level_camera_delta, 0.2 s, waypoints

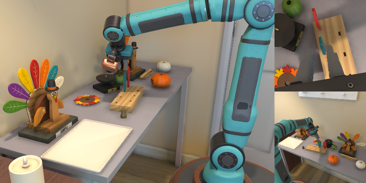R -58 393 1287, 14 86 49, 97 0 -26, 22. Base. Camera 556, 1 37 93, 100 -2 0

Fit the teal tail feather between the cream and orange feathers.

R503518503499498501500 B500500500
